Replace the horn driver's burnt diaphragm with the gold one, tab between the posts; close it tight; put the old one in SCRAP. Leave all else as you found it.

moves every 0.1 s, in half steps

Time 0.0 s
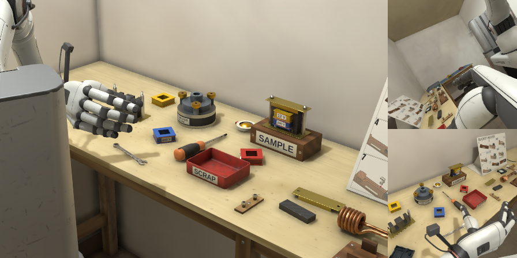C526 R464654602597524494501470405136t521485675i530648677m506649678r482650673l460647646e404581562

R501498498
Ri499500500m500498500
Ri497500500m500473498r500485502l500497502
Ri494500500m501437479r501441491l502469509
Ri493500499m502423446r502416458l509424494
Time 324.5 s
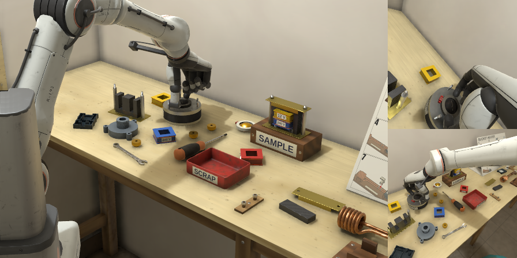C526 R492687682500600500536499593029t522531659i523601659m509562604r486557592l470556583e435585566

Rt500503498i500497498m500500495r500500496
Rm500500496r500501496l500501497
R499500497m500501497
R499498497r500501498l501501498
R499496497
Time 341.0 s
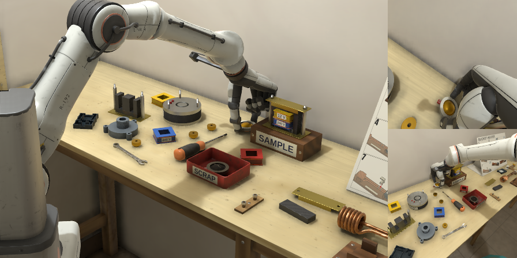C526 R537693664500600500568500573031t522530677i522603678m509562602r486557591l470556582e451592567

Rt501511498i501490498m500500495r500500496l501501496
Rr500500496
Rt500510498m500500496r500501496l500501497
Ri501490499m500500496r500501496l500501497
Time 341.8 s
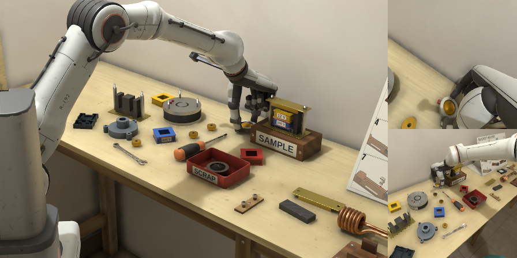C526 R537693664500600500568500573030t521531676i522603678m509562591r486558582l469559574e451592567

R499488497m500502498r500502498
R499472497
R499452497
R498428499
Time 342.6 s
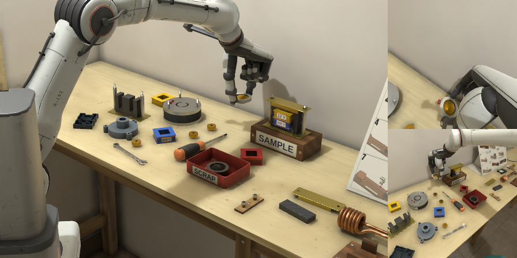C526 R532671667500600500565499576031t521531676i522603678m509564589r486560580l469559573e445587563

R408488532500478500500
R403500534500476500500
R405498535499478502500
R403498534499478502500
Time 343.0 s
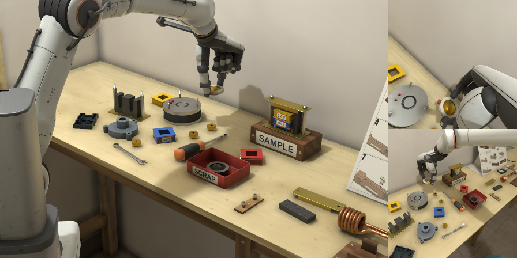C526 R512669675501600500551499586031t521531676i522603678m509564589r486560580l469559573e438583562

R406500533499478502500
R422500528501480503500
R438504523501484503500
R462514513
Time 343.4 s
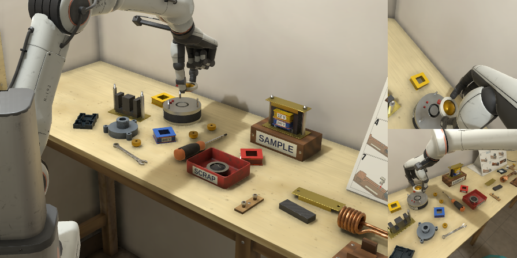C526 R495670681501600500538500592031t521531676i522603678m509564589r486560580l469559573e433582563

R481522507500496500500
R494526500t502510499m500500499r499501499
R499524497501500503500
hold
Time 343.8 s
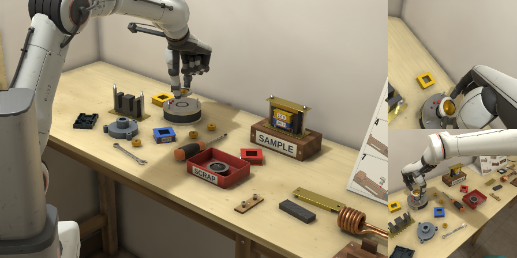C526 R492676682500600500536500593031t522531677i522603678m509564589r485561580l469559573e433583564

hold
R499496497
R499498497
R499500497
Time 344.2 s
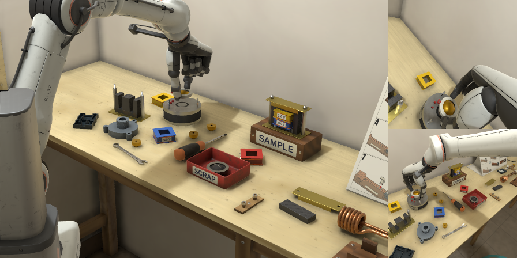C526 R492676682500600500537500593031t522531677i522603678m509564589r485561580l469559573e433583564

R499504497
R498508499
R498512499
R499514497
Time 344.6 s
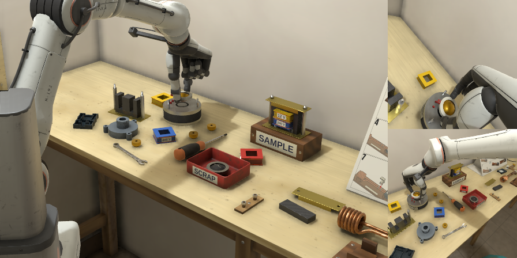C526 R492679683500600500537500593031t522531677i522603678m509564589r485561580l469559573e434583564

R499512497
R499510497
R501510498
R501510498
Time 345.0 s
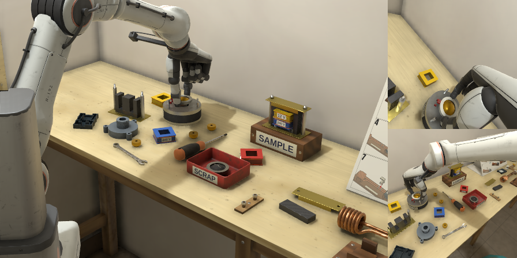C526 R492682682500600500537500593031t522531677i522603678m509564589r485561580l469559573e434584565

R499506497500494500500
R497502497
R499500497500504500500
R500500500500512500500
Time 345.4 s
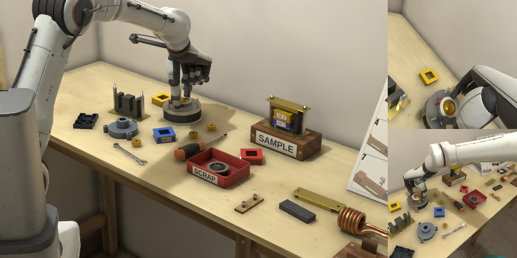C526 R492683682500600500537500593031t522531677i522603678m509564589r485561580l469559573e434584565

R500502500501504498500
R499502497501494498500
hold
R501500498500500500500t500510498i501490498
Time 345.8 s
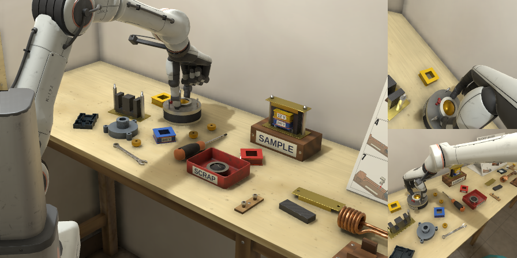C526 R492683682500600500536500593031t522531677i522603678m509564589r485561580l469559573e434584566

hold
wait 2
Rt500507499i501493499
Rt500502500i500498500
Rt500499500i500501500
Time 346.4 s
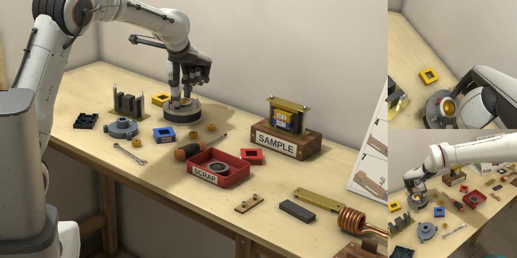C526 R492683682500600500536500593032t522530677i522603678m509564589r485561580l469559573e434584566

Rt500499500i500501500
Rt500498500i500502500
Rt500497500i500502500
Rt500493500i500506500m500499503r500499502l500499502
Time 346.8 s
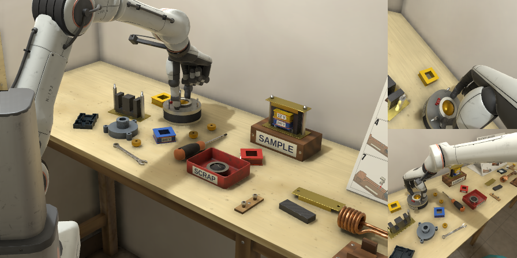C526 R492683682500600500536500593035t522528677i522605678m509564589r485561580l469559573e434584566

Rt500488500i500509500m500498509r500499505l501497504
Rt499488500i500507500m500497511r500499505l501496505
Rt499491499m500498510r500498509l501498507
Rm500500508
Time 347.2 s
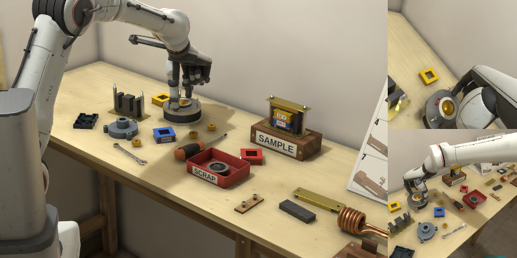C526 R492683682500600500536500593050t521516677i522613678m509561600r486559586l469555578e434584566

R499498497t500501500r500501505l501500505
Rt500504501r500500503
Rr500500503l501500503
Rt500503500m500500501r500499502
R498496499t500503500
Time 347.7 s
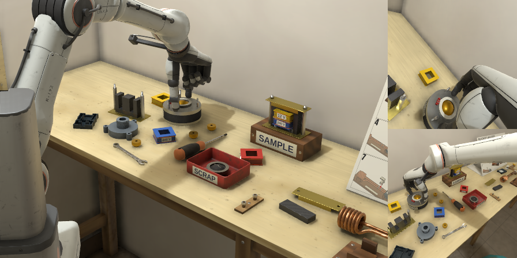C526 R492683682500600500536500593049t521518677i522613678m509562605r486558593l470555585e434584566

R498490499t500503500
R499476497t500501500
R501458498
R499442497
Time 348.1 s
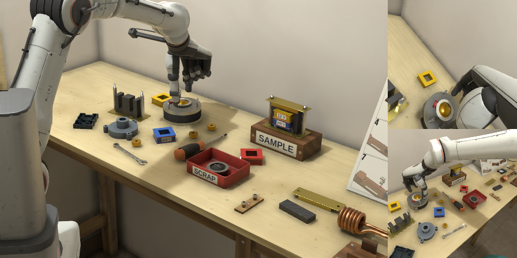C526 R492677683500600500536500593047t521519677i522613678m509562605r486558593l470555585e434583564

R499436497
R499444497
R499462497
R499482497
